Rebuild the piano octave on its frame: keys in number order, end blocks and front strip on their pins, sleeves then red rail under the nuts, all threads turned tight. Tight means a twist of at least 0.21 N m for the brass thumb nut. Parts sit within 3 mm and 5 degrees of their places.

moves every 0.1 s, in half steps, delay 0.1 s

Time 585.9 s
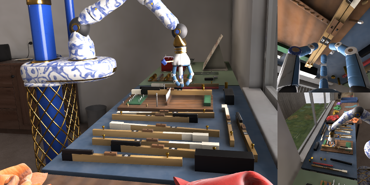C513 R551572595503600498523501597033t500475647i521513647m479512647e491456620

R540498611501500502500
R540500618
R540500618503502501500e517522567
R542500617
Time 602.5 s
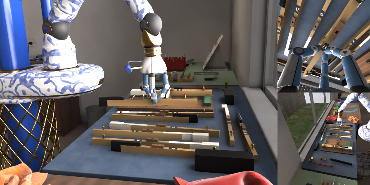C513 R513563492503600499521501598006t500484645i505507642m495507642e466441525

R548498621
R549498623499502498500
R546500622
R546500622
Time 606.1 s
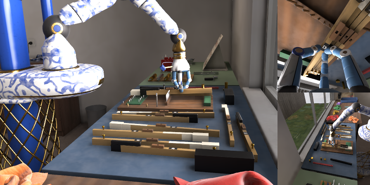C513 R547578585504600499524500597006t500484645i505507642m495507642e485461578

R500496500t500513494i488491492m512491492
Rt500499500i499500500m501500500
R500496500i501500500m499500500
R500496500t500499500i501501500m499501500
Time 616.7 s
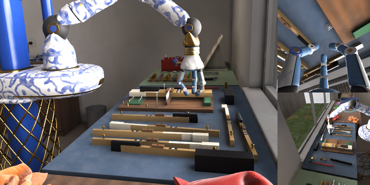C513 R551568524501600500600499509030t500477647i520512647m480512647e488460555

R509516423500546500500e517544469
R506530452500530500500e516542480
R502542478
R501544493499504498500
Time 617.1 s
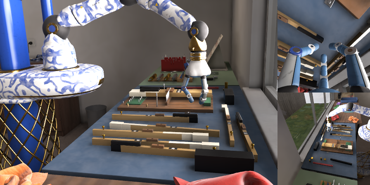C513 R553573510500600500598500478030t500477647i520512647m480512647e491469547

R500528500
hold
R498500501
hold
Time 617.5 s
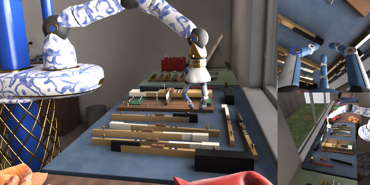C513 R552578510500600500597500477030t500477647i520512647m480512647e493473546

hold
B505497500
B513492500
B522486500
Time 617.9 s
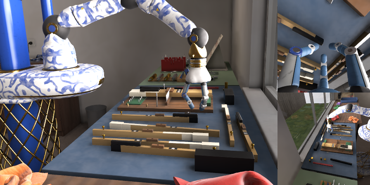C513 R553577509501600500597499478030t500477647i520512647m480512647e493473545

B529482500
B534479499
B536477499
B536477500
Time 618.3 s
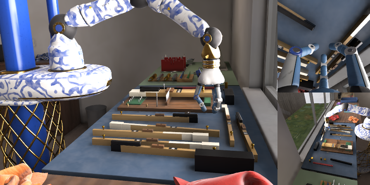C513 R564578498501600500597499477030t500477647i520512647m480512647e502473536

B533479500
B527483500
B519488500
B510494500
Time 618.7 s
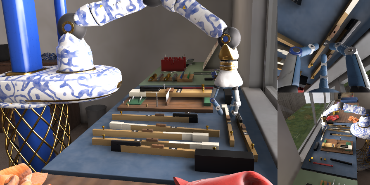C513 R575578487500600500597500478030t500477647i520512647m480512647e514473524

hold
hold
hold
hold
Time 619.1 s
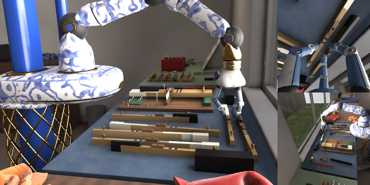C513 R576578486500600500597500478030t500477647i520512647m480512647e516473522

hold
R501502502
R504512509503500501500t500498500i501501500m498501500
R506524515503502501500
R505538511
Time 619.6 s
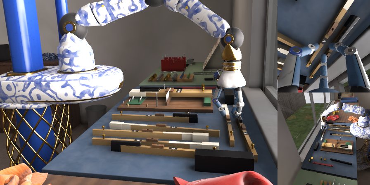C513 R576579487500600501597500478031t500477647i520512647m480512647e516474522

R502544506t500504500i497498500m503498500
R501538502t500510500i492495500m508495500
R498528501t500512500i489494500m511494500
R498514501t500507497i491495496m509495496
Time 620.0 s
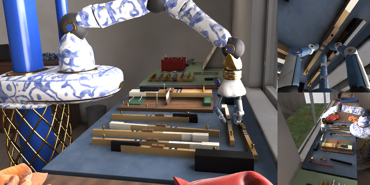C513 R577587488500600501597501477027t500479647i519511647m481511647e518480522

Rt500514492i481489488m519489488
Rt500523485i474483478m526483478
Rt500525485i477483481m523483481
Rt500527483i482483484m518483484
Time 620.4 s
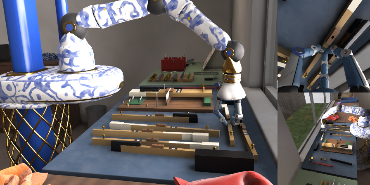C513 R576589488500600501597500477007t500484646i506507642m494507642e518481521

Rt500525485i479484481m522484481
hold
hold
R500482500
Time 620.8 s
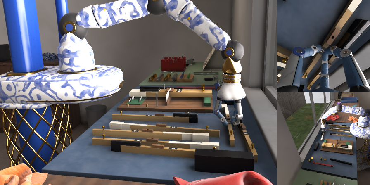C513 R576589488500600501597500477006t500485645i505507642m495507642e518481521

R500460500
R500430504500498500500
R499408513500492500500
R496404536500480500500
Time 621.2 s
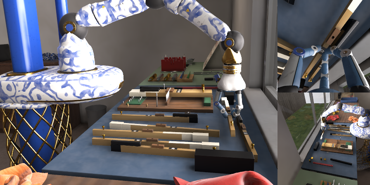C513 R577578489500600501598500478006t500485645i505507642m495507642e517475522

R494418563500464500500
R492450596497446499500
R491478619495432498500e476454568
R489494630495426498500
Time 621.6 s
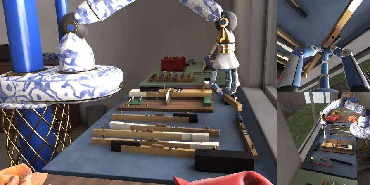C513 R575564504502600500600498508006t500485645i505508642m495507642e511460530

R488498633496426500500
R489500630494426500500
R489500630494426500500
R490500632494426500500
